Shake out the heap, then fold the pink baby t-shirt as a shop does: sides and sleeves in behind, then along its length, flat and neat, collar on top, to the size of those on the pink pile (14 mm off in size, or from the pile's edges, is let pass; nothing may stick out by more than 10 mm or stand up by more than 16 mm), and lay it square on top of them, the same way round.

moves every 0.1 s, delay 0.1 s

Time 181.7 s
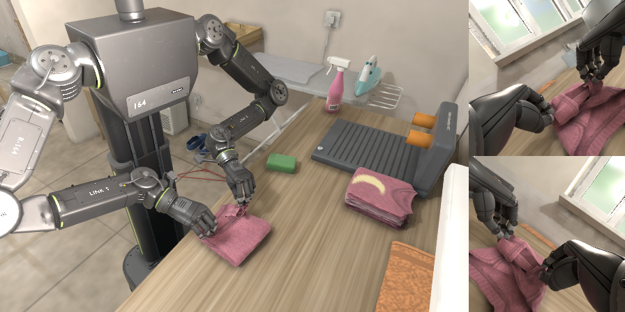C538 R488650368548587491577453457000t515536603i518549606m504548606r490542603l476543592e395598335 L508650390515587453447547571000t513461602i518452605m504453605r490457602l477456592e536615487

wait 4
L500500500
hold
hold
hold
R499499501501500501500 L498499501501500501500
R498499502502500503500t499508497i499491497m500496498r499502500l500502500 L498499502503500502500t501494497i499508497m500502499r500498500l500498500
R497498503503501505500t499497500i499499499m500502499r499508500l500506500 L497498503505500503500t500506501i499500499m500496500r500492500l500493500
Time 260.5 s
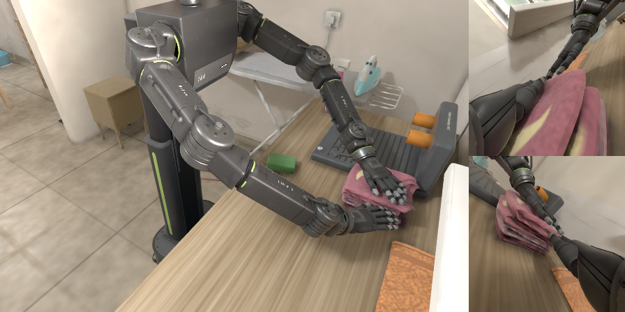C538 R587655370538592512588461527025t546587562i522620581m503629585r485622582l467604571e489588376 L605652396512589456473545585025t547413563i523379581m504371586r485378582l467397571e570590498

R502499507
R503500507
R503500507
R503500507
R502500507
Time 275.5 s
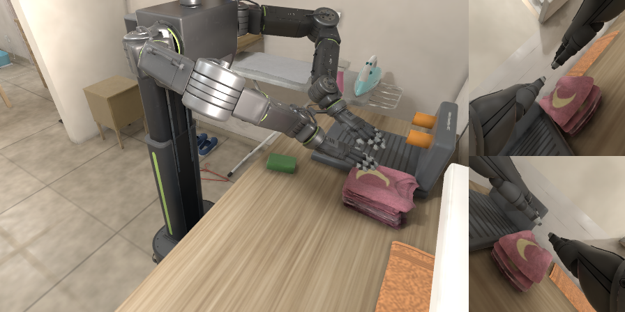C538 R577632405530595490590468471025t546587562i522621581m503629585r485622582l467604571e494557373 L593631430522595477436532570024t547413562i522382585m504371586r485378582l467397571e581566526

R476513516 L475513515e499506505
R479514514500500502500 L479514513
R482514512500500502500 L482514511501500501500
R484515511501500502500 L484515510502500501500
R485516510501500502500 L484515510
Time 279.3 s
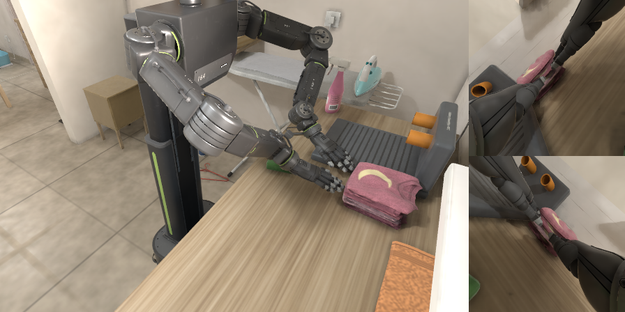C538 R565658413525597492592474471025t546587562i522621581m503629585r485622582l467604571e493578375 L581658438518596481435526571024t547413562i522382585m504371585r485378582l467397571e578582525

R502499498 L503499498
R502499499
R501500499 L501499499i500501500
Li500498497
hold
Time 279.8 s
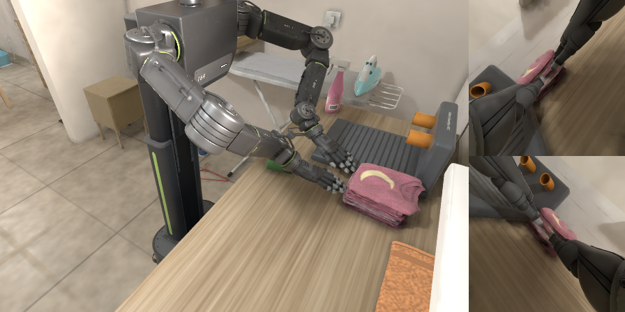C538 R566658412525597492592474471025t546587562i522621581m503629585r485622582l467604571e493577376 L583658437518596481435526572023t547413562i522383586m504371586r485378582l467397571e578582525

hold
R497499502 L497500502
R495499503 L495499504
R493498504 L493498505
R492497504 L492497505
R494493504 L494493503
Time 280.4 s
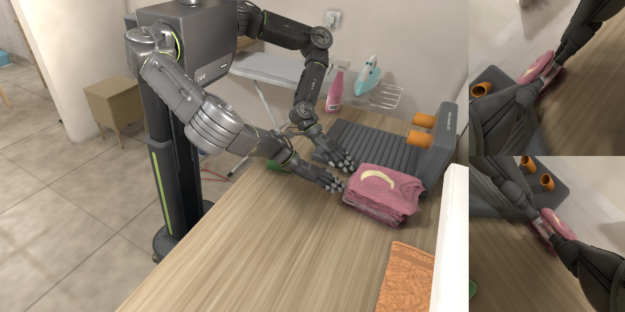C538 R565658413525597492592474471025t546587562i522621581m503629585r485622582l467604571e493577375 L581658438518596481435527571023t547413562i522382585m504371586r485378582l467397571e578582525

R496488502 L496489502
R498482501 L498482501
R499478500e500484496 L499478501e504485502
R499478500e500483496 L499478500
R499480500e500485497 L499480500
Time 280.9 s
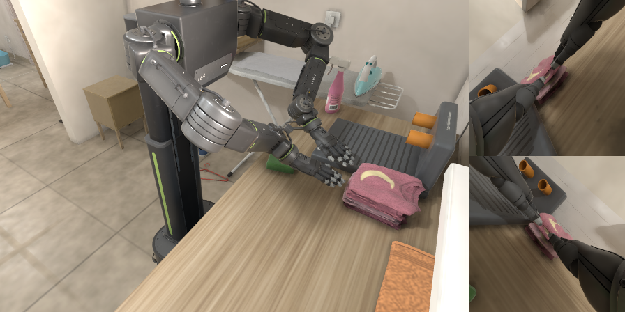C538 R564652413525597492592474471025t546587562i522621581m503629585r485622582l467604571e492575374 L580652439518596481435527571023t547413562i522382585m504371586r485378582l467397571e578579527

R502485498e500489498 L502485498
R506489496e501490499 L506489495
R512493492 L512492491
R518494488 L518494488
R522495485 L521495486
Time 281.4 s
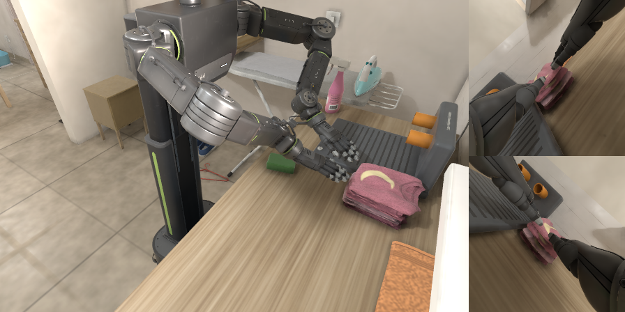C538 R566647412525597492592474471025t546587562i522621581m503629585r485622582l467604571e492570373 L583647437518596481435526572024t547413562i522382585m504371586r485378582l467397571e579575527

R522495485 L522496485
R519496487 L520496487
R515497489e506497504 L516497489
R510500493 L510499493500500500500
R506503495 L506503496
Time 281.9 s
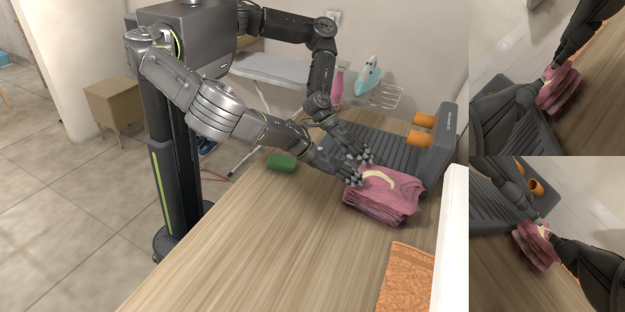C538 R575646406525597492592474471025t546587562i522621581m503629585r485622582l467604571e494568374 L592646431518597481435526572024t547413562i522382585m504371586r485378582l467397571e580573523

R504506497501500500500 L504507498501500501500e500499492
R503510498501500501500 L503510498
R502512499501500502500 L502511498501500501500
R501512499 L501512499501500501500
R501510499 L501510500501500501500
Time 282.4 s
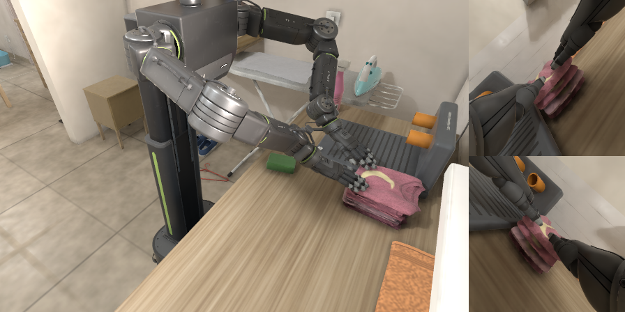C538 R577649405523597493592476470025t546587562i522621581m503629585r485622582l467604571e495570375 L593649430516597482435524572024t547413562i522382585m504371586r485378582l467397571e580574521

R500507500500500501500 L500508500
R499504501 L499504500501500500500
R497502501 L498502501i501497496
R496501502 L496501502i500500499
R495500502 L495501503i501497495m500500499
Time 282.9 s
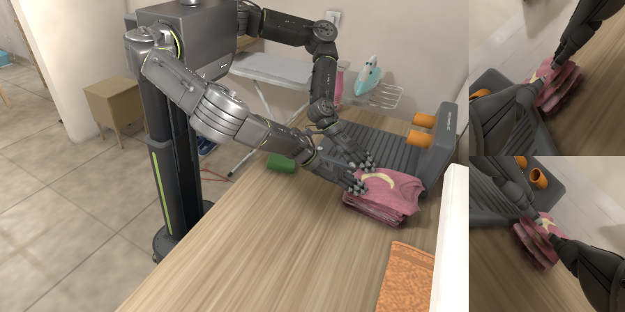C538 R577652405522597493593477470025t546587562i522621581m503629585r485622582l467604571e496571376 L594652430516597483435523572024t547413562i522381584m504371586r485378582l467397571e579575520

R495500503r500500499 L494500503i500499498
R495499503 L494500504i501499497m500500499
R495499503m501499501r500500499 L495500503i501499496m500500499
R495499503r500499500 L496500503m500500498
Li501497493m500500498
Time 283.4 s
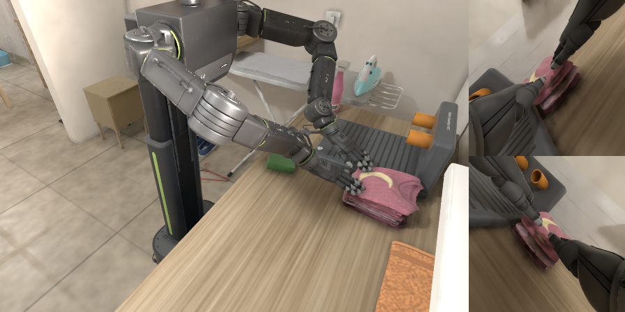C538 R575652406522597493593477470025t546587562i522621581m504629585r486620584l467604571e495572376 L592652431516597483435523572024t547413562i523380582m504372587r485378582l467397571e579576521

R498500501m500499501r499500499 Li500499499m500500498
Rr499503494 Lm500500497
Rr499504493 Li499502504m500499496
Rm500499501 Lm500498494
Rr500501499 Lm500499496
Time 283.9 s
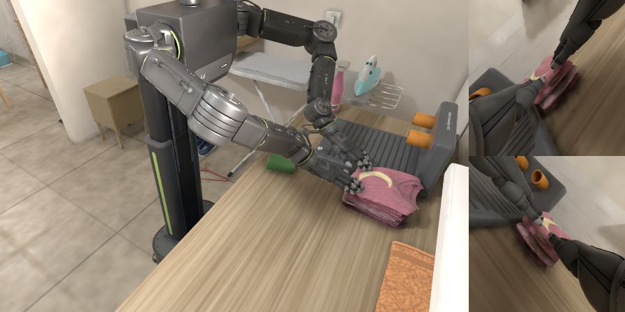C538 R575652406522597493593477470025t546587562i522621581m504629585r485622580l467604571e495572376 L592652432516597483435523572025t547413562i523379580m503371583r485378582l467397571e579576521

Rr500498503 Li500500501m500501501
Rm500499502 Lm500501504
Rr500499502 Lm500501504
R498500501 L498499501m500503505
R496500502 L496500502m500501502
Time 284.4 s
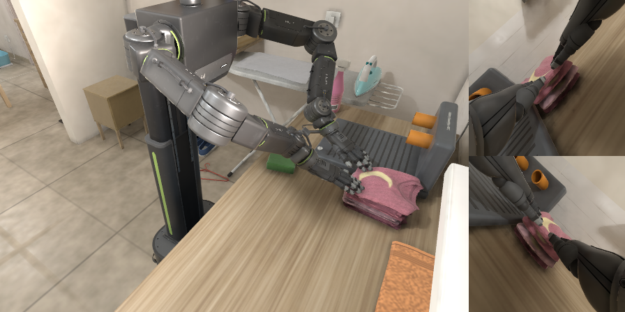C538 R575652406522597493593477470025t546587562i522621581m504629586r485621582l467604571e495572376 L592652432516597483435523572025t547413562i522379581m503370584r485378582l467397571e579576521

R495500502m500499500e502497501 L495500503
R495500503m500499500e500498500 L495500503
R495500503m500499501e500499500 L495500503
Re501500501
Lm500502502
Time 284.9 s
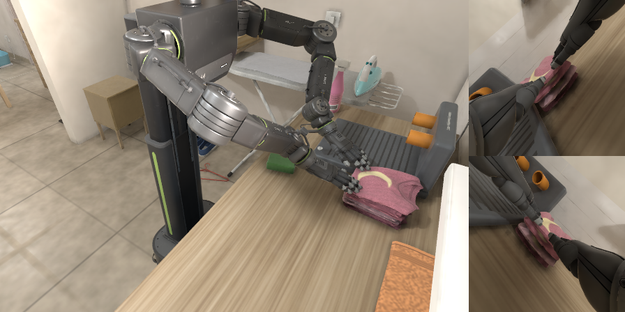C538 R573652407522597493593477470025t546587562i522621581m504629585r485622582l467604571e495571375 L590652433516597483435523572025t547413562i522379581m503370585r485378582l467397571e579576522

Rm500498502
Li500501500
Lm501501502
hold
hold
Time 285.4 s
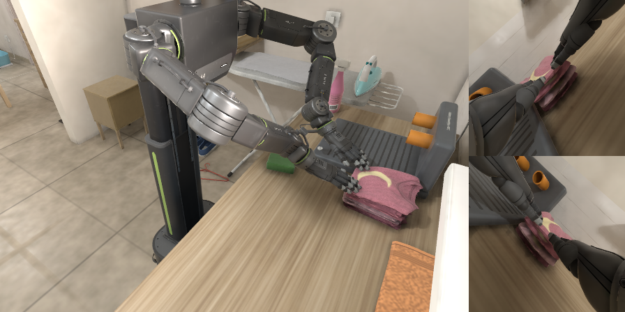C538 R573652407522597493593477470025t546587562i522621581m504629585r485622582l467604571e495571376 L590652433516597483435523572025t547413562i522380581m504370585r485378582l467397571e579576522

Lm500501501
R499499500 Lm501500500
R499498500 L499498500m500500499
R499496500 L498496500
R498493501 L498493500m500500498
R498490501 L499490500m501500498
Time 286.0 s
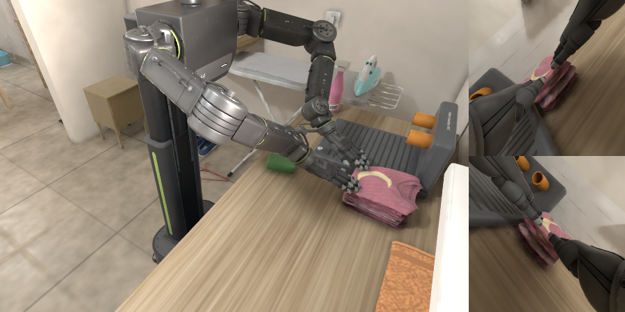C538 R573651407522597493593477470025t546587562i522621581m504628586r485622582l467604571e495571375 L590651433516597483435523572024t547413562i522380581m503372587r485378582l467397571e579576522

R499488501 L499487501m501500498
R499486500m500501500 L499486500m500498497
R501483499m500501499 L501484499m500498497
R504481497500500499500 L504481497e502487498
R508477494 L508477495499500499500e502485497
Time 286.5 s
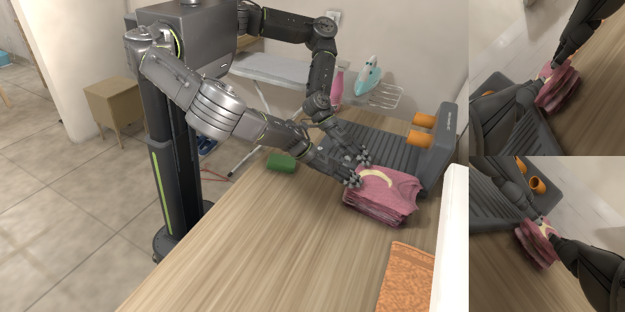C538 R573646407522597493593477470025t546587562i522621581m504629586r485621582l467604571e494568374 L590646432516597483435523572023t547413562i522380581m504373588r485378582l467397571e580573523

R512474491499500498500 L512474493498500499500e502484497
R516471489499500497500 L516471490497500498500e502483497
R519469487499500497500 L519470488497500498500
R520469486499500497500 L521469487497500497500
R520469485499500496500e502482502 L521470487
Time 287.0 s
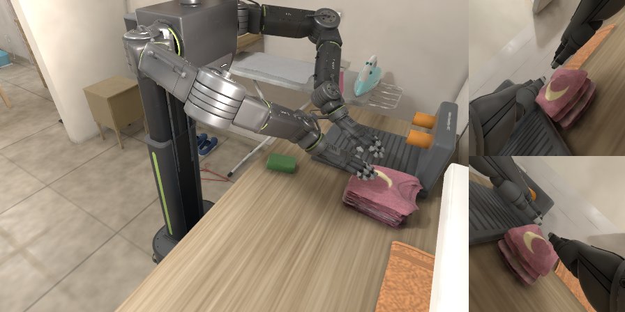C538 R580635403525597492592474471025t546587562i522621581m504629586r485621582l467604571e494562374 L596635429518596481435526571023t547413562i522380581m504373589r485378582l467397571e581567522

R519472487499500496500 L520472488498500497500
R517475488499500497500 L517476489498500498500
R513481491499500497500 L513481492498500498500
R509486493 L510486494
R505492497 L505491497499500499500
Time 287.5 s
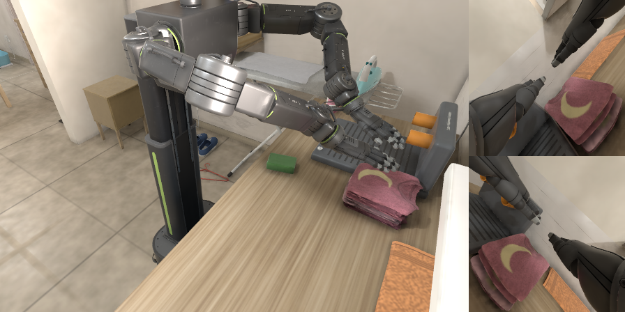C538 R587625398529595491591470471025t546587562i522621581m504629586r485621582l467604571e495555374 L604626424521595478436530571023t547413562i522380581m504373589r485378582l467397571e581561521

hold
L500498500
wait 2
R499500500 L499501503500501500500
R500500499500499500500 L500503506499502500500
R501501498500498500500 L501506511499505499500e500501511
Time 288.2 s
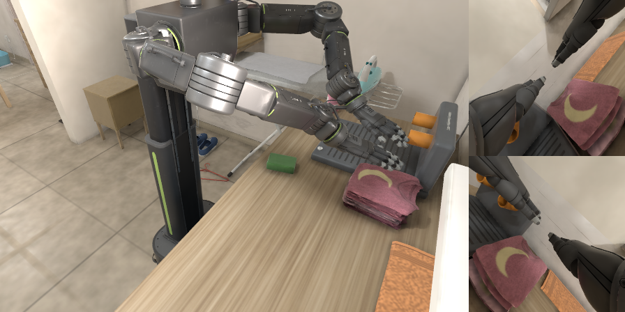C538 R588624397530595491590469471025t546587562i522621581m504629586r485621582l467604571e495555375 L605624423521595477436531571023t547413562i522380581m504373589r485378582l467397571e581561521

R502502497500497500500 L502509516499507499500
R504504497499496499500 L503512521499509499500
R505505496499496499500 L504515524499510499500
R505505496499495499500 L506516525499511499500
R505505496500495499500 L506517525499512499500
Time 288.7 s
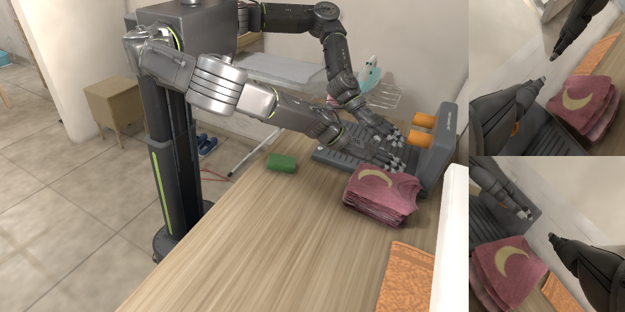C538 R590625396530595492592468475025t546587562i522621581m504629586r485621582l467604571e495556375 L607628430520595474444533576023t547413562i522380581m504373589r485378582l467397571e581562528

R505506496500495499500 L507517523499511500500
R505506497500494499500 L507517520499510500500
R505506498500494499500 L507517517499510500500
R505506499500494498500 L507516515498510499500
R506506500500494498500 L508517513499509499500
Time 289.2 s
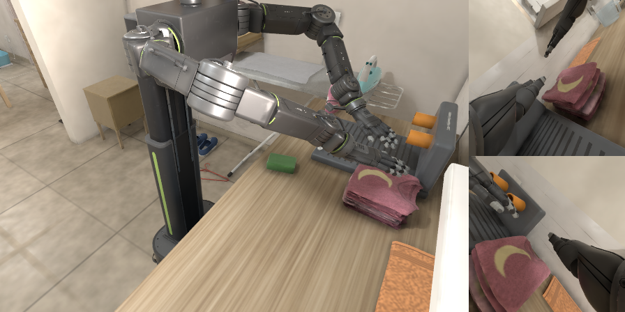C538 R593628394532595494593468482025t546587562i522621581m504629586r485621582l467604571e496558375 L610635438516594470457534583023t547413562i522380581m504373589r485378582l467397571e580566536

R507507501500493498500 L508517513499509499500
R508507503500493498500 L508518512499509500500
R509508504500492498500 L507518512499509500500
R509509505500492497500 L507518510499508500500
R509509505500492497500 L506517509499507499500
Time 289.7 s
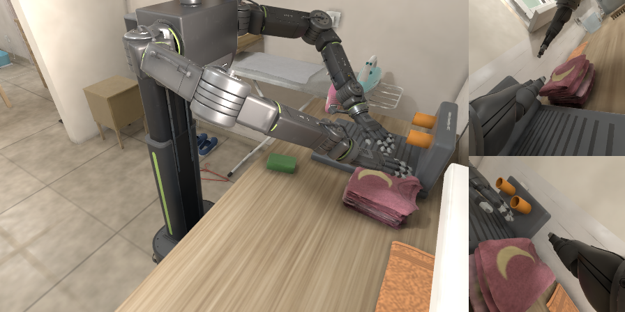C538 R596631395535594497593465491025t546587562i522621581m504629586r485621582l467604571e497562376 L613643443512593466469536588023t547413562i522380581m504373589r485378582l467397571e578572539

R509509504500493497500 L505516508499505499500
R510509504500493498500 L505514506498504499500
R511510505500493498500 L505513503
R512510505499493498500 L506513500
R513511505499493497500 L507512496499500500500
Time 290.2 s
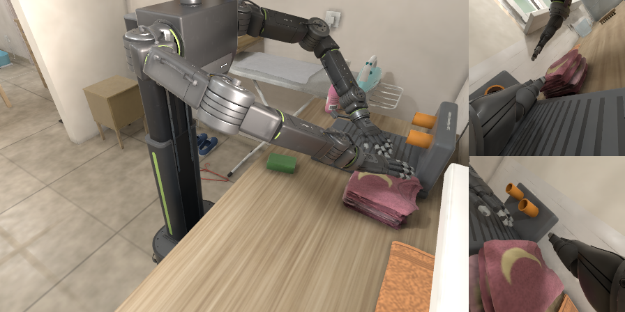C538 R601635397537593501593463502025t546587562i522621581m504629586r485621582l467604571e499568379 L616650446510593464476538589023t547413562i522380581m504373589r485378582l467397571e577578539

R514511505500493497500 L509511494
R513511505500494497500 L511508491499500499500
R511509506501495498500 L512506490499500499500
R509508506501497498500 L513503489
R507507507502498498500 L514501489
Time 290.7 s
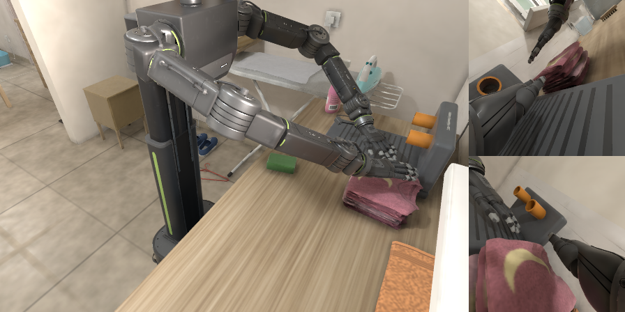C538 R607640399540592504591460510025t546587562i522621581m504629586r485621582l467604571e503575384 L621654444510592463476539589023t547413562i522380581m504373589r485378582l467397571e577583533

R505507507502500499500 L515500488
R504506507503500499500 L516499486
R504505507503501499500 L516499487
R503505506503501499500 L515499488
R502504505 L511499490
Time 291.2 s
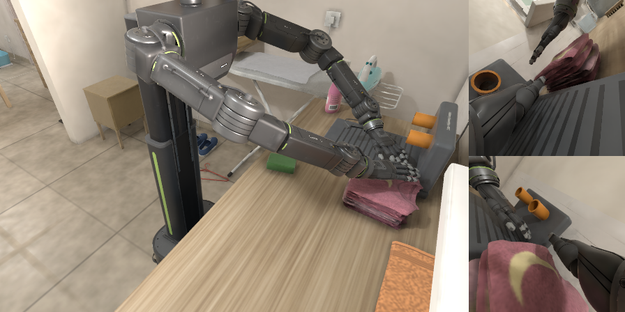C538 R610643402541591508590458510025t546587562i522621581m504629586r485621582l467604571e505579388 L627655439510592462476539589023t547413562i522380581m504373589r485378582l467397571e577585523

R501502503 L508499493
hold
L501498498
hold
hold
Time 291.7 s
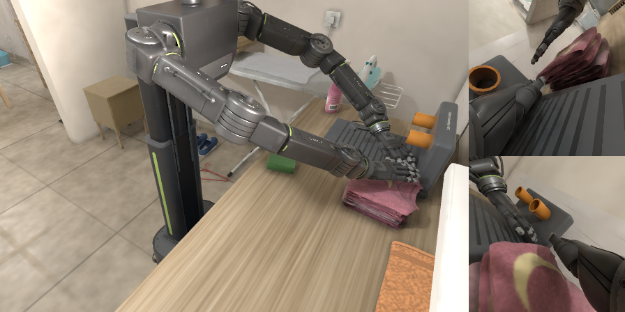C538 R612644404542590509590458509025t546587562i522621581m504629586r485621582l467604571e506581390 L631655436511592462476539589023t547413562i522380581m504373589r485378582l467397571e576586517

L498499500
hold
R499500501
R500503503 L498499499
R501506505500500499500 L497499498
R503510507499500498500 L497499497
R505513508499500497500 L496499496
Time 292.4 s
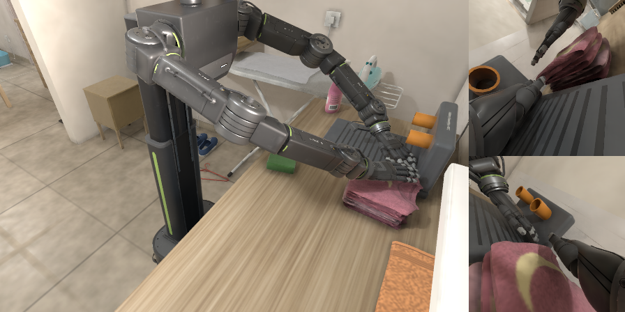C538 R612645405542590509590457509025t546587562i522621581m504629586r485621582l467604571e506583391 L631655435511592462476539589023t547413562i522380581m504373589r485378582l467397571e576586517

R506515509498500497500 L495499495
R505514509 L495499495
R503511507498500498500 L495499494
R501507505 L495499494
R500504503 L494499494
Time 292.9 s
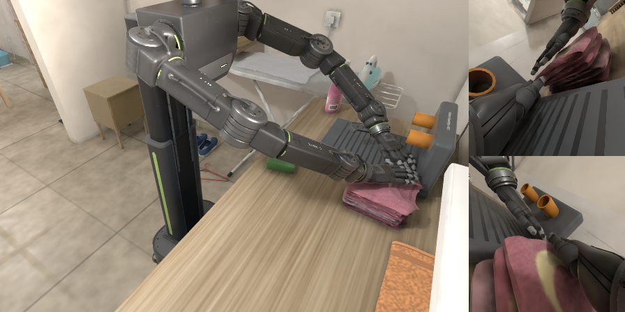C538 R615651408545589508589455510025t546587562i522621581m504629586r485621582l467604571e508590398 L630655433511592462476539589023t547413562i522380581m504373589r485378582l467397571e576586516

L494499495
L494499495
L495499495
L495499495
L494500495
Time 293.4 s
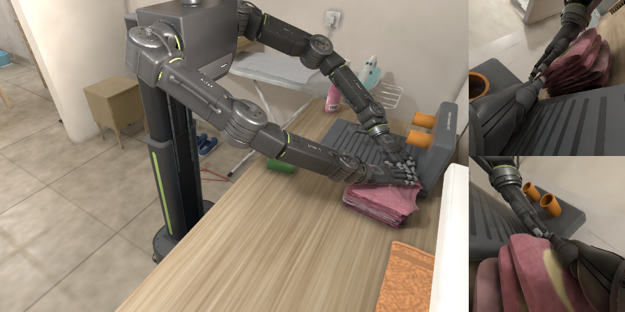C538 R616652408545589507588454510025t546587562i522621581m504629586r485621582l467604571e508592400 L629655431511592462476539589023t547413562i522380581m504373589r485378582l467397571e576586515

L494500494
L494500494
L494499494
L494499494
L494499494
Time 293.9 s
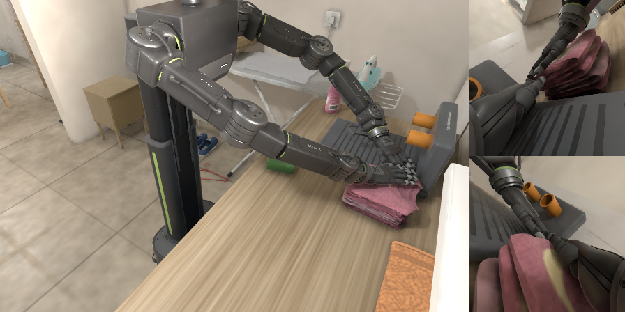C538 R616652408545589507588454510025t546587562i522621581m504629586r485621582l467604571e508592400 L627656429511592462476539589023t547413562i522380581m504373589r485378582l467397571e576586514

L495499495
L495500495
R497500501 L494500495
L494500495
L494499494
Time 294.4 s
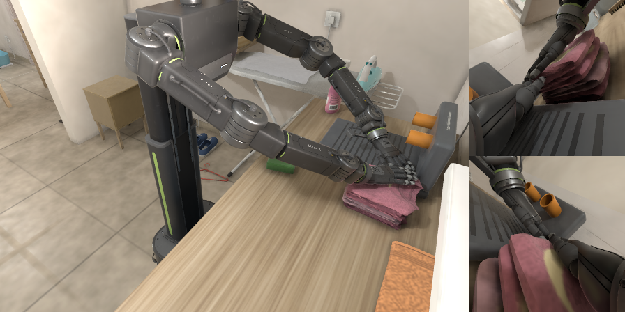C538 R616652408545589507588454510025t546587562i522621581m504629586r485621582l467604571e508592400 L626656426511592462476539589023t547413562i522380581m504373589r485378582l467397571e575587512

R498499500 L495499494
L494499494m500497496
R498499500 L494500494m500497495
Rt499501500 L494500494i500501501m500496495
Rt499501500 L493500493m500496494
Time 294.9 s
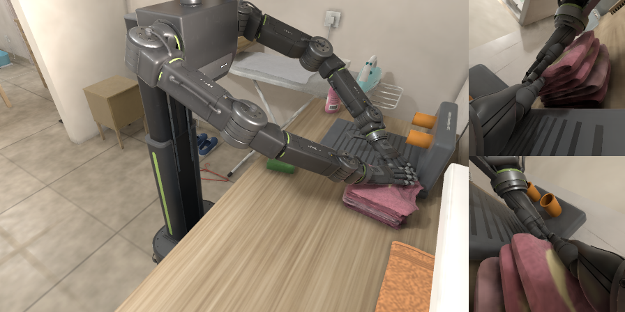C538 R616653408545589507588454510025t546587562i522621581m504629586r485621582l467604571e508592400 L624656424511592462476540589024t547413562i522380581m504373588r485378582l467397571e575587511

L493499493m500497496
Rt502499500 L493499494i503500501m500499498
Rt504499500 L493499495
R499497503500500500500
R499496503t504499499 L494499497i505499499m500499499
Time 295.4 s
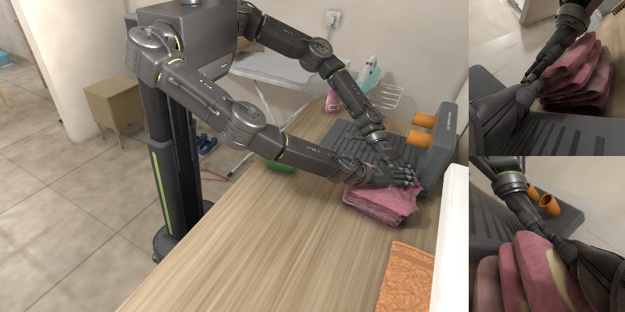C538 R615652408546588508588453510024t544588563i522621581m504629586r485621582l467604571e508593400 L624656422510592461475540588024t547413562i519380582m504372587r485378582l467397571e575587510

R500494503499500499500t505499499 L495498498m500498497
R499494502499501499500 Li505499498
R498493501 L498496500m500498497
R498495500500500499500 L500496503m500499498
R498496500t501499501 L504496510
